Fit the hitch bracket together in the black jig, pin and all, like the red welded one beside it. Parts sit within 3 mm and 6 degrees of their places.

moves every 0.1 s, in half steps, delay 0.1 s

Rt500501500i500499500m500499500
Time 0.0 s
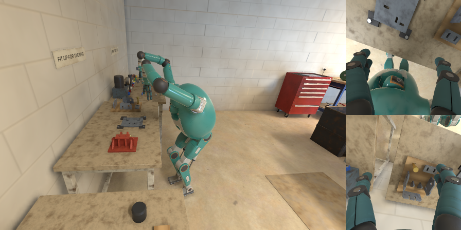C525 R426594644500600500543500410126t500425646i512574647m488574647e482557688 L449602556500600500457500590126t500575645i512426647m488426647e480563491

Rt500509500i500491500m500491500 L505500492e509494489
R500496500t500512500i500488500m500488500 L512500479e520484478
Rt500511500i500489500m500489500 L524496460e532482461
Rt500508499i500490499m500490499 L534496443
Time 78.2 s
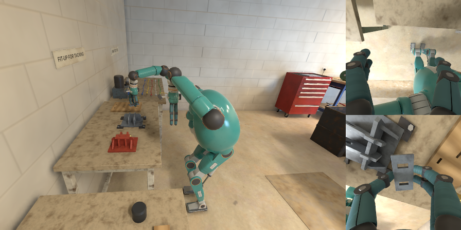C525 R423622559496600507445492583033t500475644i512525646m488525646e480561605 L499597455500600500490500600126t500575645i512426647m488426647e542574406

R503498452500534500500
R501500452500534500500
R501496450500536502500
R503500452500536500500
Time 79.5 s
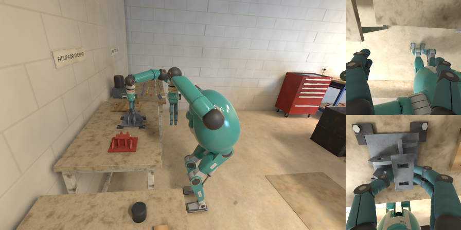C525 R423627540500600508489492599033t500475644i512525646m488525646e478566586 L499597455500600500490500600126t500575645i512426647m488426647e542574406

R500504500
R502508498502502502500
R502510498504502502500
R502510498e503496494
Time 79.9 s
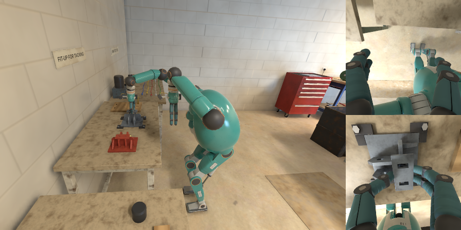C525 R423628540498600509490491599033t500475644i512525646m488525646e478566586 L499597455500600500490500600126t500575645i512426647m488426647e542574406

R500508498e504496496
R500508498
R500510502
R500510502
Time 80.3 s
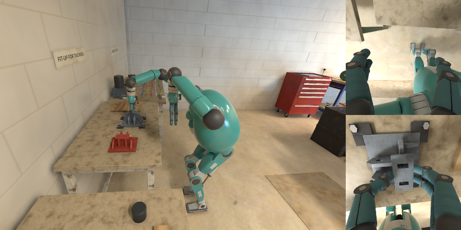C525 R424630539498600510490490599033t500475644i512525646m488525646e478566586 L499597455500600500490500600126t500575645i512426647m488426647e542574406

R500510500
R500508500
hold
hold
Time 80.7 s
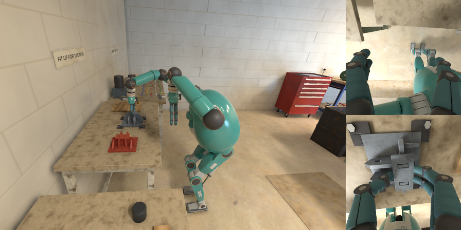C525 R424632539498600509490490599033t500475644i512525646m488525646e477566586 L499597455500600500490500600126t500575645i512426647m488426647e542574406

R500500500
hold
hold
hold
R500498500
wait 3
R500500500t500523491i500481494m500481494
Rt500507498i500494499m500494499
Rt500499500i500501500m500501500
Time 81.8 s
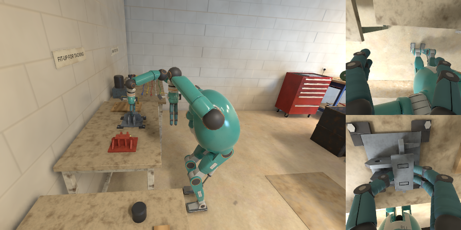C525 R424632539498600510490490599034t500474644i512526646m488526646e477566586 L499597455500600500490500600126t500575645i512426647m488426647e542574406

Rt500498500i500502500m500502500
Rt500497500i500503500m500503500
Rt500496500i500504500m500504500
Rt500494501i500505500m500505500
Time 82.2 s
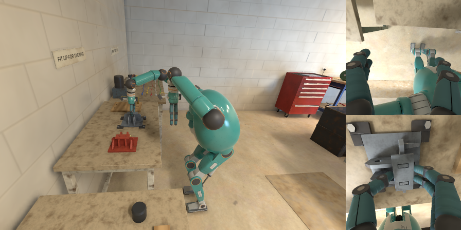C525 R424632539498600510490490599041t500471645i512529647m488529647e477566586 L499597455500600500490500600126t500575645i512426647m488426647e542574406

hold
hold
hold
R500498500
R500486502
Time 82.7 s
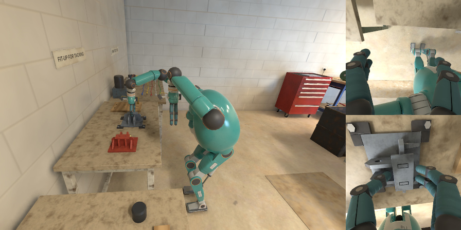C525 R424632539498600510490490599049t500466646i512533647m488533647e477566586 L499597455500600500490500600126t500575645i512426647m488426647e542574406

R500470504t500505500i500495500m500495500
R499452512500496500500
R498446524502490498500t500505500i500495500m500495500
R497464550503480494500t500502500i500499500m500499500
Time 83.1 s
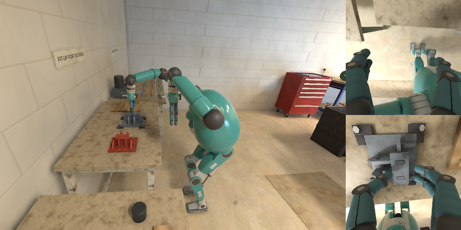C525 R423622542498599510487490599041t500471646i512529647m488529647e479563587 L499597455500600500490500600126t500575645i512426647m488426647e542574406

R495488574503470492500t500509498i500493499m500493499e503488553
R494502586503466492500t500501500i500499500m500499500
R496502586503466492500t500508498i500494499m500494499
R496502586503466492500t500497501i500501500m500501500
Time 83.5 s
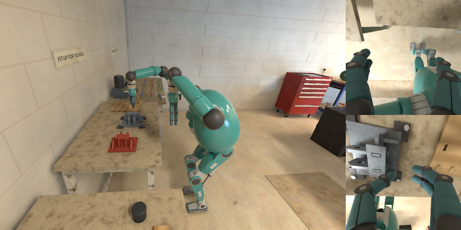C525 R422621557500599511466489593033t500475645i512525646m488525646e479561596 L499597455500600500490500600126t500575645i512426647m488426647e542574406

R496500584503466492500
R494502584505466490500t500496501e510502547
R494502586505466490500
R496500584503466492500
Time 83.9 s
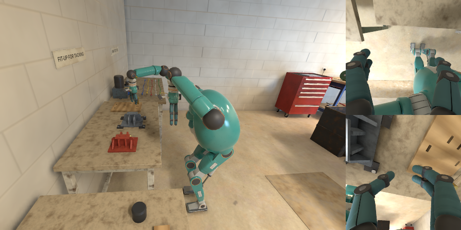C525 R421621578504599515440490579036t500473645i512526646m488526646e481562612 L499597455500600500490500600126t500575645i512426647m488426647e542574406

R496500584503466492500
R494502586505466492500
R494500584505466492500e510506539
R496500584503466492500e513502537
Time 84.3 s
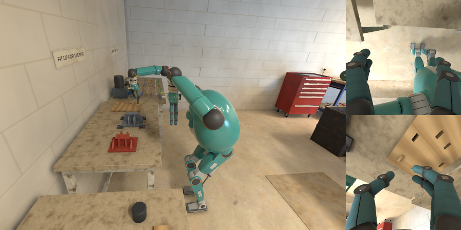C525 R420621597505598518421493561036t500473645i512526646m488526646e483564622 L499597455500600500490500600126t500575645i512426647m488426647e542574406

R496500584503466492500e513506537
R494502584503466492500e511510535
R494502584503466492500e511510533
R495500576505470492500e510508525
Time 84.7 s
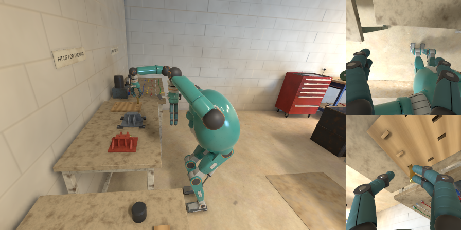C525 R419622616505598521408497539036t500473645i512526646m488526646e486566630 L499597455500600500490500600126t500575645i512426647m488426647e542574406

R498502562503474494500e506506521
R498504542502482496500
R498506526502488498500
R499506512
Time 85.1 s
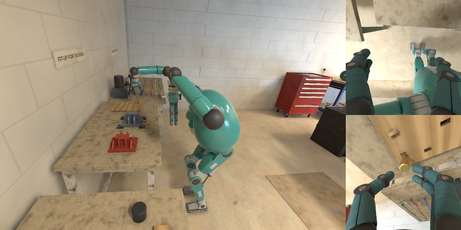C525 R419623626505597524403499525036t500473645i512526646m488526646e487567634 L499597455500600500490500600126t500575645i512426647m488426647e542574406

hold
hold
R500502498
R500514496
R500528496500502498500
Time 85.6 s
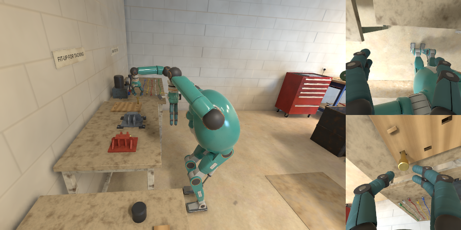C525 R419623626505597524403499524036t500473645i512526646m488526646e487568634 L499597455500600500490500600126t500575645i512426647m488426647e542574406

R500532498
R500528498
R500516500
R500506500
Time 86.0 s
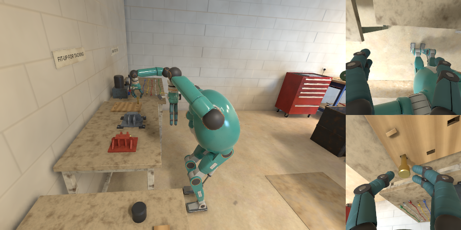C525 R419630626506597524403500525036t500473645i512526646m488526646e486570634 L499597455500600500490500600126t500575645i512426647m488426647e542574406

hold
Rt500504500i500497500m500497500
Rt500505500i500496500m500496500
Rt500505500
Rt500505500i500496500m500496500
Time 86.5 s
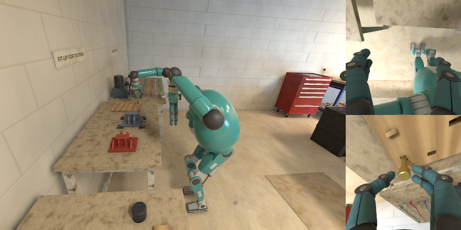C525 R419630626506597524403500525030t500477645i512523646m488523646e486570634 L499597455500600500490500600126t500575645i512426647m488426647e542574406

Rt500505500i500496500m500496500
Rt500505500i500496500m500496500
Rt500505500i500496500m500496500
Rt500505500i500496500m500496500
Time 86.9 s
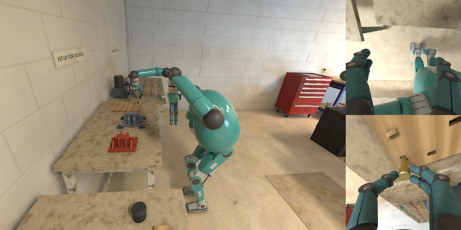C525 R419630626506597524403500525020t500482646i512519646m488519646e486570635 L499597455500600500490500600126t500575645i512426647m488426647e542574406

Rt500499500i500501500m500496500
Rt500506498i500496499m500497499
Rt500519491i500486495m500488495
Rt500525487i500481493m500483493
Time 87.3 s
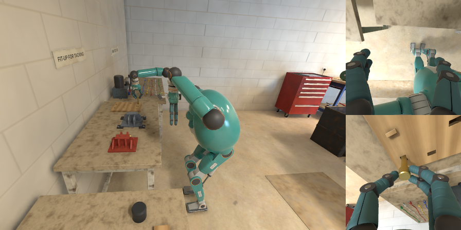C525 R419630626506597524403500525018t500483646i512519646m488517646e486570635 L499597455500600500490500600126t500575645i512426647m488426647e542574406

Rt500523488
Rt500522489i500481493m500483493
hold
Rt500521490
hold
R502496500
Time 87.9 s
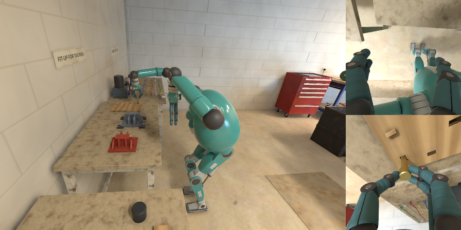C525 R419630626506597524403500525015t500486645i512518646m488517646e486570635 L499597455500600500490500600126t500575645i512426647m488426647e542574406

R500488500
R500476500
R500466498
R500460498
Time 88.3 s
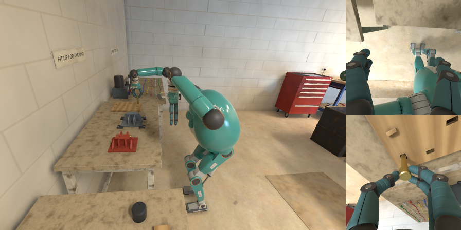C525 R419626626506597524403500525015t500485645i512518646m488517646e486569634 L499597455500600500490500600126t500575645i512426647m488426647e542574406

R500464500t500524488i500479491m500480492
R500470500t500527485i500476489m500478490
Rt500530483i500474488m500476489
R500494500
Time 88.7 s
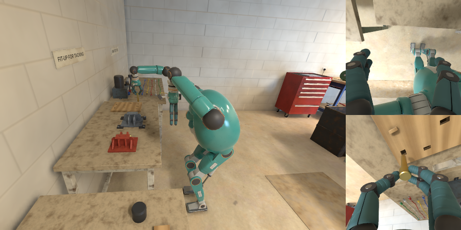C525 R419620625506597524403500525014t500486645i512518646m488516646e487567633 L499597455500600500490500600126t500575645i512426647m488426647e542574406

hold
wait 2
B499501500
B498504500
B497506500
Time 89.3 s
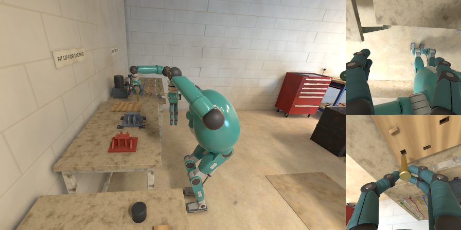C525 R419620625506597524403500525014t500486644i512518646m488516646e487567632 L499597455500600500490500600126t500575645i512426647m488426647e542574405

B496509500
B495512500
B494514500
B492516500
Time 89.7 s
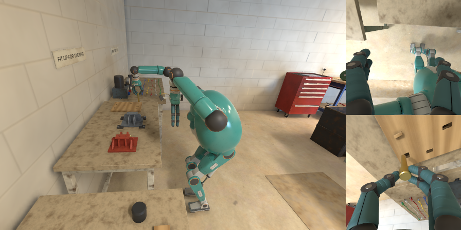C525 R421620621506597524403500525014t500486644i512518646m488516646e489567629 L501597451500600500490500600126t500575645i512426647m488426647e544574402

B491518500
B490521500
B489523501
B488525501
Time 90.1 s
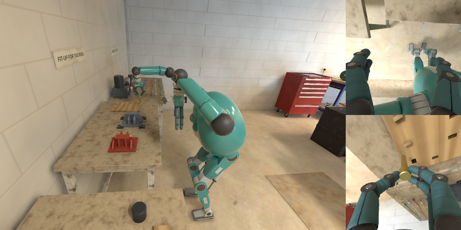C525 R426620613506597524403500525014t500486644i512518646m488516646e493567622 L506597443500600500490500600126t500575645i512426647m488426647e548574395

B488527500
B487529500
B486530500
B485532500
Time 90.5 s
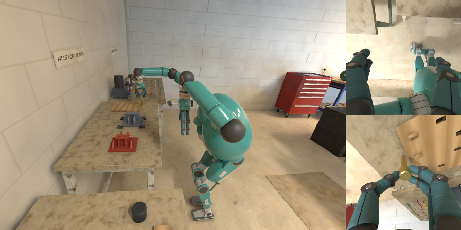C525 R434620600506597524403500525014t500486644i512518646m488516646e501567607 L514597429500600500490500600126t500575645i512426647m488426647e557574380

B484534500
B483535501
B483536501
B483537500
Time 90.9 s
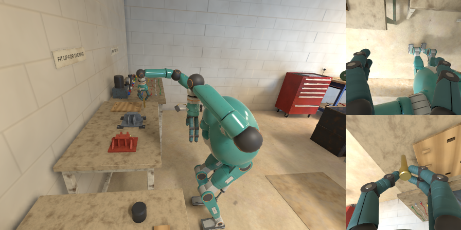C525 R442620585506597524403500525014t500486644i512518646m488516646e510567592 L523597415500600500490500599126t500575645i512426647m488426647e566574366

B482538500
B482538501
B481539501
B481539500
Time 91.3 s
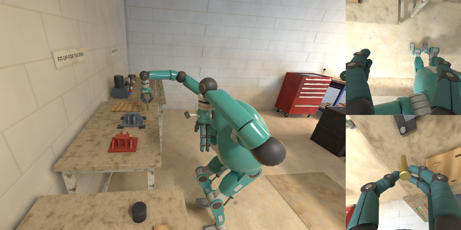C525 R450620571506597524403500524014t500486644i512518646m488516646e517567580 L531597401500600500490500599126t500575645i512426647m488426647e573574354

B481540500
B482540500
B482539500
B482539501
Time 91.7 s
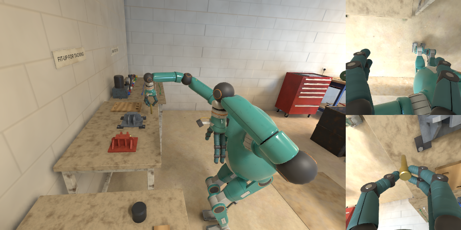C525 R461619552506597524403500524014t500486644i512518646m488516646e529567560 L542597382500600500490500599126t500575645i512426647m488426647e585574333

B481539501
Rt500529484m500476488 B482538500
B482537500
B483537500
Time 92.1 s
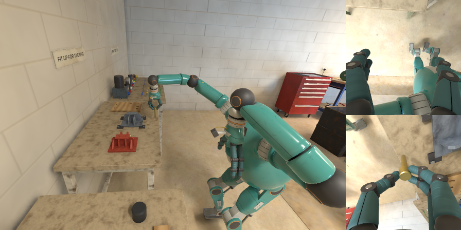C525 R471619536506597524403500524014t500486645i512518646m488516646e539567543 L552597366500600500490500599126t500575645i512426647m488426647e595574317

B483535501
B484534501
B485533500
B486531500
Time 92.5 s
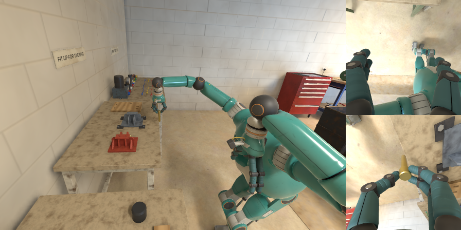C525 R480619521506597524403500524014t500486645i512518646m488516646e547567529 L561597351500600500490500599126t500575645i512426647m488426647e604574302

B486529500
B487528500
B488526500
B489523501
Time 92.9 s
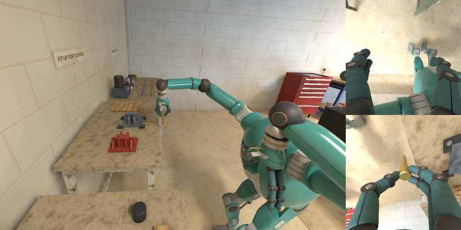C525 R486619509506597524403500524014t500486645i512518646m488516646e554567517 L568597339500600500490500599126t500575645i512426647m488426647e611574291

B490521501
B491519500
B492517500
B493515500
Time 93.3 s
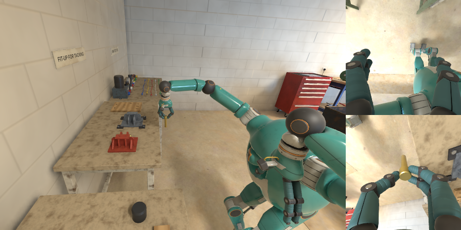C525 R491620502506597524403500524014t500486645i512518646m488516646e558567511 L572597332500600500489500599126t500575645i512426647m488426647e615574284

B494513500
B495510500
B497507500
B498504500
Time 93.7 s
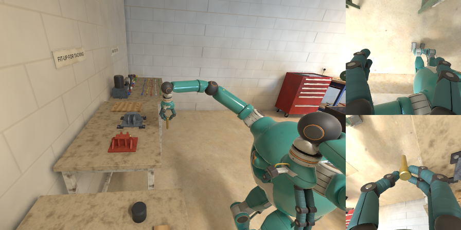C525 R494619497506597524403500524014t500486645i512518646m488516646e561567505 L575597327500600500489500599126t500575645i512426647m488426647e618574279

hold
hold
R500498502494502499500
R500496502488506501500
